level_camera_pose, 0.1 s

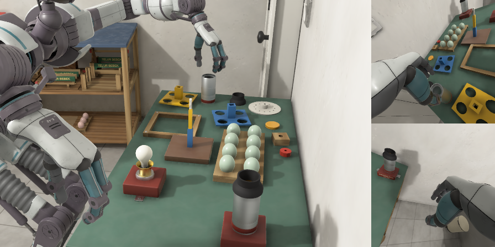R -183 426 554, 0 100 0, 86 0 -50, 56, tips 21 20 153, 30 96 155, 6 96 155. L 91 498 1515, 0 100 0, -70 0 71, 70, tips 21 -13 153, 30 -103 155, 5 -103 155. Camera 660, 0 45 89, 100 -1 0
R454607388500600500586500450056t500500500i500500500m500500500 L523624629500600500430500571070t500500500i500500500m500500500

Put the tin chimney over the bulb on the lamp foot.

L524628632501600500429500571070
